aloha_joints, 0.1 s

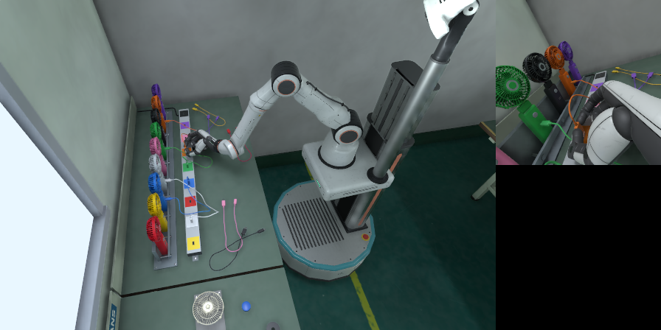R joints 14 43 113 54 -56 67, 741 -269 49, 86 -7 -51, -6 -100 4, 1, tips 24 51 154, 26 82 156, 9 64 89, -14 61 80, -32 59 72. Torso joints 480. Base. Camera 669 787 1137, -15 -62 -77, -97 24 -1
[0.252, 0.755, 1.972, 0.949, -0.980, 1.173, 0.01, 0.024, 0.051, 0.154, 0.026, 0.082, 0.156, 0.009, 0.064, 0.089, -0.014, 0.061, 0.080, -0.032, 0.059, 0.072, 0.480, 0.000, 0.000, 0.000]

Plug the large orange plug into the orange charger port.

[0.255, 0.763, 1.966, 0.944, -0.976, 1.175, 0.00, 0.026, 0.068, 0.146, 0.029, 0.065, 0.147, 0.009, 0.064, 0.089, -0.014, 0.062, 0.079, -0.031, 0.059, 0.072, 0.479, 0.000, 0.000, 0.000]
